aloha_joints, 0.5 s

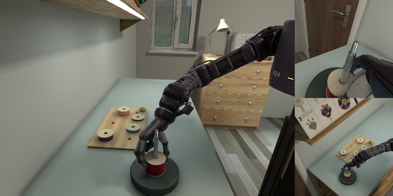R joints 59 7 -73 74 -135 49 -123, 551 161 55, -14 43 -89, 95 31 1, 51, tips 12 6 104, 20 69 105, 5 70 105, -8 36 47, -18 35 43. Torso joints 732. Base. Camera 592 550 397, -4 -93 -37, -100 3 2
[1.033, 0.127, -1.277, 1.297, -2.349, 0.854, -2.150, 0.63, 0.012, 0.006, 0.104, 0.020, 0.069, 0.105, 0.005, 0.070, 0.105, -0.008, 0.036, 0.047, -0.018, 0.035, 0.043, 0.732, 0.000, 0.000, 0.000]

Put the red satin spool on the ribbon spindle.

[1.026, 0.126, -1.235, 1.372, -2.450, 0.955, -2.020, 0.96, 0.013, -0.006, 0.104, 0.019, 0.084, 0.105, 0.005, 0.085, 0.105, -0.008, 0.035, 0.050, -0.018, 0.033, 0.046, 0.732, 0.000, 0.000, 0.000]
